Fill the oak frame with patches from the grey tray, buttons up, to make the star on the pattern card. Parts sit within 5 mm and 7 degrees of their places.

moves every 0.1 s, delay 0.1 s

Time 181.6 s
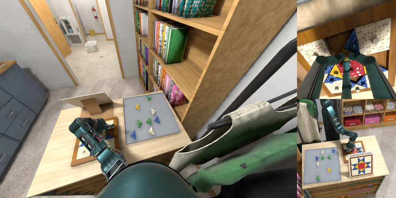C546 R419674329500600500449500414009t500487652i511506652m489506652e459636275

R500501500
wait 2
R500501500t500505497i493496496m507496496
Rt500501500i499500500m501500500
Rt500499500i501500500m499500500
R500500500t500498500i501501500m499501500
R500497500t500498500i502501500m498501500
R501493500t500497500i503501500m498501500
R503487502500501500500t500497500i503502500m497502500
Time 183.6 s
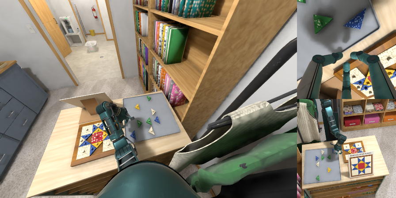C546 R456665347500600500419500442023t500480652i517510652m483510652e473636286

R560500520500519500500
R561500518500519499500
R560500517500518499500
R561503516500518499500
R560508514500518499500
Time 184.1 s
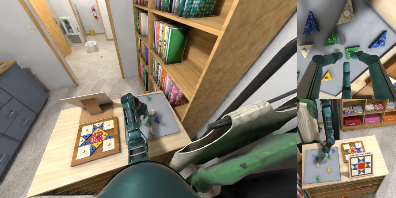C546 R488665357499600500404499473023t500480652i517510652m483510652e486634294

R555512511501516499500
R547514509501514499500
R534513506500510500500
R521510503500506500500
R509505502501503499500
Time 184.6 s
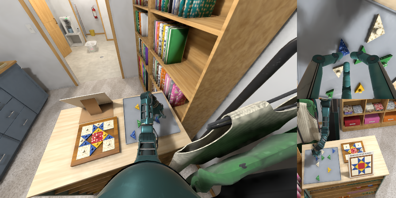C546 R515671363499600499400499500023t500480652i517510652m483510652e498631300

hold
hold
hold
R500507500t500502500i498499500m502499500
R500513500t500504500i496498500m504498500
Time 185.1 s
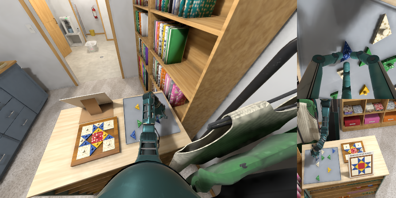C546 R518673363500600500400500502023t500480652i517510652m483510652e499631300

R500511500
Rt500504500i496498500m504498500
R500501500t500504500i496498500m504498500
Rt500504500i496498500m504498500
R500497500t500502499i497498498m503498498
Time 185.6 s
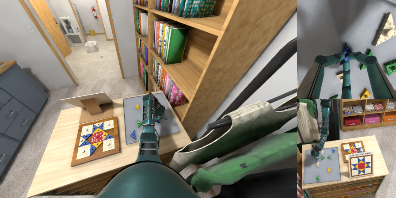C546 R518676364500600500400500502013t500485652i513508652m487507652e499632299

R500492500t500506497i491495495m508495495
R498484499500498500500t500510494i486492491m513492491
R493479498500496500500
R482479495500491500500
R470482491500486500500
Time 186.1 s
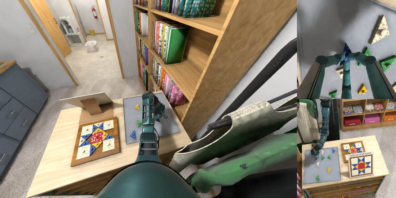C546 R516671363500600500400500500009t500487651i512507652m489506651e499631299

R457489488499480500500
R448496486499475500500m512493493
R444499485500472500500
R444500484500472500500
R444500484500473501500
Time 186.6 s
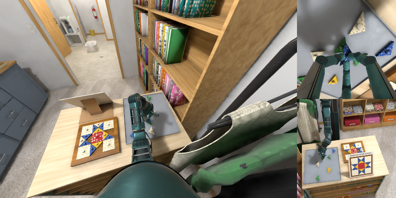C546 R493665357500600500408501462009t500487651i512507652m489506651e489637292

R443500484500473501500
R443500484500473500500
R443500484499472500500
R444500484499472501500
R444500485500472501500
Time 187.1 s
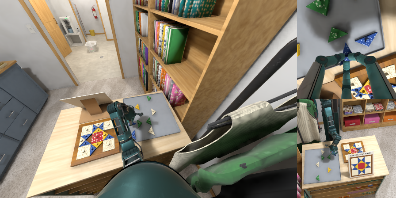C546 R463665348501600500439501421009t500487651i512507652m489506651e478640283

R444501485500473501500
R445502485500473501500
R450504486500475501500
R456505488500479501500
R469504491500486501500
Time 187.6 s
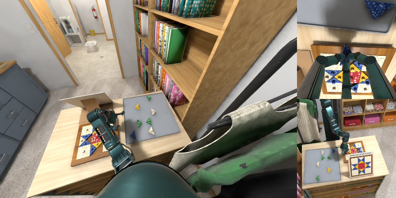C546 R433666340501600500485500401009t500487651i512507652m489506651e469639278

R482503494500491501500
R492501498
hold
R500500500500500501500
hold
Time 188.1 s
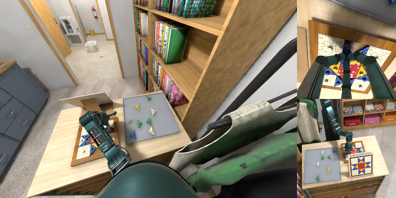C546 R424668337500600500500500400009t500487651i512507652m489506651e465638277

R501501500
R501505500
R500511500500499500500
R500512500
R500509500
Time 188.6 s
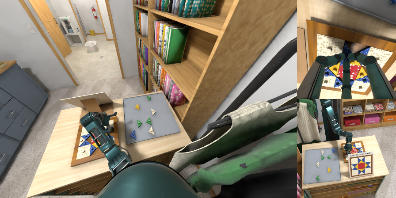C546 R424670337500600500500500400009t500487651i512507652m489506651e466639276

R500507500
R500507501
R500505501
R500503500
Ri487491492m511493494
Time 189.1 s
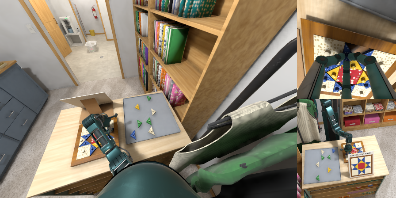C546 R424674338500600500501500400009t500487651i512507652m489506651e467639276

Ri487491492
Ri488491492
Ri488491492m511493493
Rt500507496i491493494m509495495
R500501500t500502499i497498499m503498499
Rt500499500i501500500m499500500
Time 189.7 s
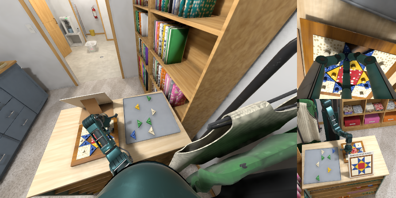C546 R424674337500600500501500400009t500487651i512507651m489506651e467640275

Rt500499500i501501500m499501500
R501500500t500498500i502501500m498501500
R501497500t500498500i502501500m498501500
R501493501t500497500i503502500m497502500
R502487503m497502500
R505483506t500497500m497502500
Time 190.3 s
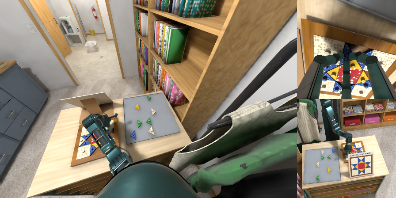C546 R424673337500600500501500400016t500483652i514508652m486508652e467639276

R513483516500501500500t500498501i502501501
R522486527m498501501
R531491538
R537496545500501499500
R540499548
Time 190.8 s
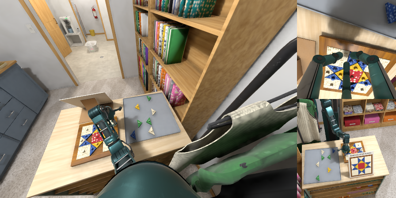C546 R433666349500600500500500400022t500480653i517510652m483510652e469636283

R541500549500501500500t500499500
R541500549500502501500
R541500549
R540503549501501500500
R540507548
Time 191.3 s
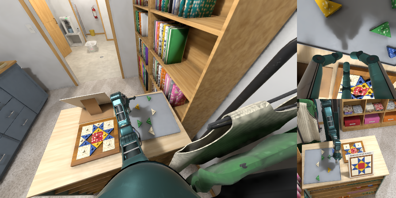C546 R455666375500600499497499400023t500479653i517510652m483510653e477628299

R536512544501501500500
R531515538501502500500
R522513527
R513510516
R505505507
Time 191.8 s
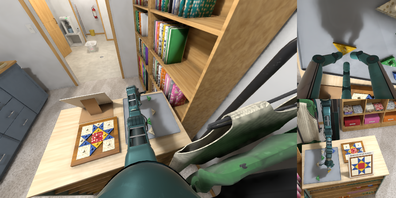C546 R473671396500600498495498400023t500479653i517510652m483510653e485612314

hold
hold
hold
hold
hold
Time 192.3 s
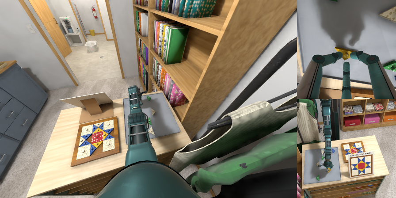C546 R474673398500600500495500400023t500479653i517510652m483510653e485610316

R499507500t500505500i496497500m505497500
R499513500
R499511501t500505500i495497500m505497500
R500505501t500505500i495497500m505497500
Rt500503499i496498498m504498498
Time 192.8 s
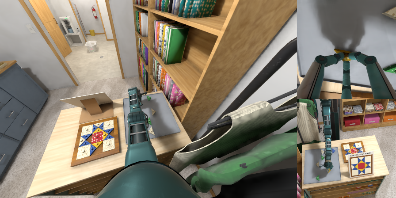C546 R474676398500600500495500400013t500485653i513508653m487507653e485609316

R500501500t500507497i491495495m509495495
R500497500t500511494i486492491m514492491
R500491500t500511494i486492491m514492491
R498484498
R494480494
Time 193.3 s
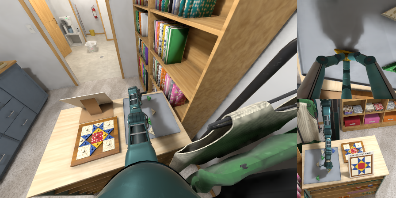C546 R474674398500600500495500400009t500487652i511507652m489506652e485610316

R486480486
R478482478
R468489469500499500500
R461495463
R458499460
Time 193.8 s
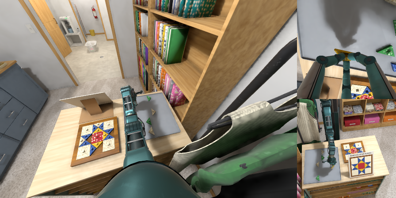C546 R462665387500600501496501400009t500487652i511507652m489506652e481619308

R457500459
R457501459499499500500
R458501460
R458500460
R457500459
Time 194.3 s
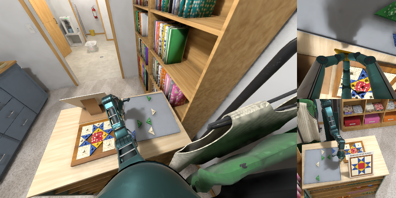C546 R440665365500600501497501400009t500487652i511507652m489506652e471629295

R457500459
R458500459499499500500
R458500459
R458500459
R458502460500499500500
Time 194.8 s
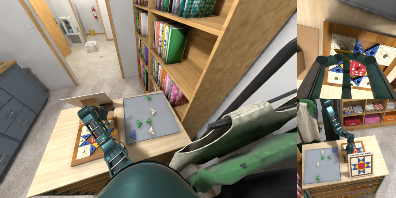C546 R417665343500600500497500400009t500487652i511507652m489506652e461632283

R458503460
R462503463
R468504469499500500500
R477504479
R486503487
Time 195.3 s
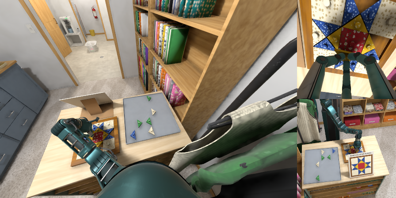C546 R397667324500600500498500400009t500487652i511507652m489506652e451630274

R494501494
hold
R500500500
hold
R500501500500499500500
R500505500
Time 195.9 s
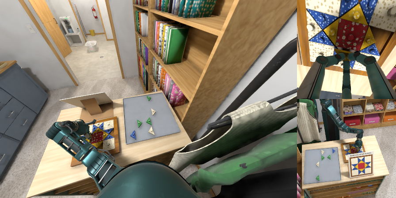C546 R395668322500600500498500400009t500487652i511507652m489506652e449630273

R500510500501499500500
R500511500
R500509500
R500508500
R500507500
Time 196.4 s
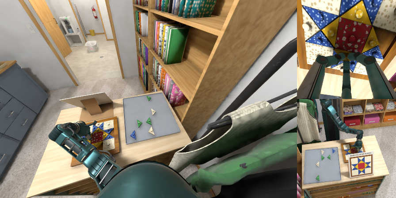C546 R394672322500600501500501400009t500487652i511507652m489506652e450631272

R500505500
R500504500
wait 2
Rt500508496i490494494m510495494
R500501500t500503499i497498499m503498499
Rt500499500i501500500m499500500
R501500500t500499500i501501500m499501500
R501497500t500498500i502501500m498501500
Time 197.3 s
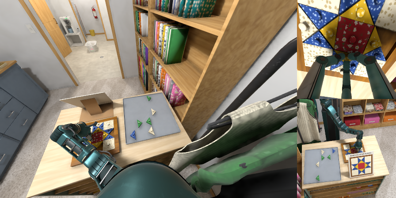C546 R394674322500600501500501400010t500486652i512507652m488507652e450631272

R501493500t500498500i502501500m498501500
R503487501t500496500i503502500m497502500
R508483501500501500500m497502500
R520483502500502500500t500497500m497502500
R533486504500503500500i502501500
